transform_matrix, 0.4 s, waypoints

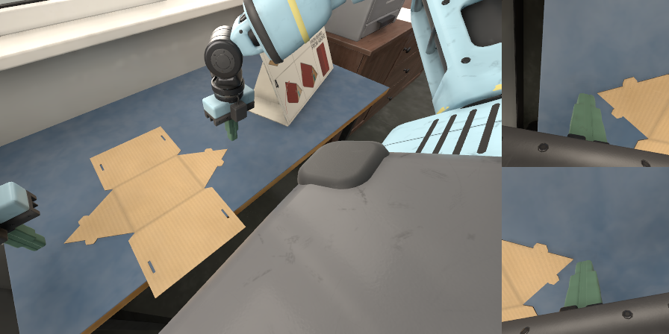R 505 -324 46, 0 1 -100, -14 -99 -1, 0. L 568 116 46, 0 1 -100, -13 -99 -1, 0. Base. Camera 193 -56 429, 42 -46 -79, -74 -67 0
right matrix: 0.989 -0.145 0.004 0.505 -0.145 -0.989 0.006 -0.324 0.003 -0.007 -1.000 0.046; gripper: 0.000
left matrix: 0.991 -0.135 -0.002 0.568 -0.135 -0.991 0.007 0.116 -0.003 -0.007 -1.000 0.046; gripper: 0.000
base: 0.000 0.000 0.000

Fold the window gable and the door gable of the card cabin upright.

right matrix: 0.989 -0.146 -0.001 0.506 -0.146 -0.989 0.001 -0.324 -0.001 -0.001 -1.000 0.014
left matrix: 0.990 -0.144 0.001 0.567 -0.144 -0.990 0.009 0.116 -0.001 -0.009 -1.000 0.014; gripper: 0.001
